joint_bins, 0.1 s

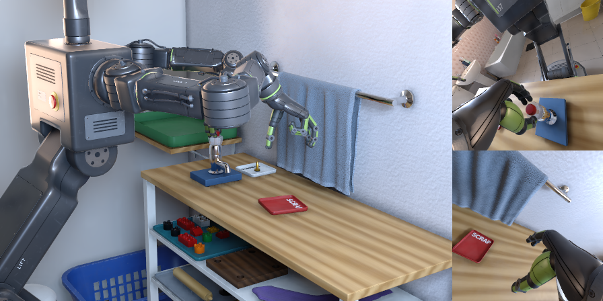R joints 102 85 -96 130 -119 79 -111, 412 -362 226, 0 1 -100, 93 -36 -1, 92, tips 15 -7 124, 24 101 125, 6 101 125, -10 40 66, -21 39 60. L joints 86 15 -90 58 123 -98 -106, 483 59 157, 1 0 -100, 87 50 1, 32, tips 15 -23 124, 24 -70 126, 6 -70 125, -10 -40 66, -22 -39 60. Torso joints 382. Base. Camera -692 -1605 681, 57 78 -28, 81 -59 0

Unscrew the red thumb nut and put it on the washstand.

128 128 128 128 128 128 128 245 128 128 128 128 128 128 128 128 128 128 128 128 128 128 128 128 128 128 128 128 128 128 69 128 125 128 128 133 128 128 132 128 128 128 128 128 128 128 128 128 128 128
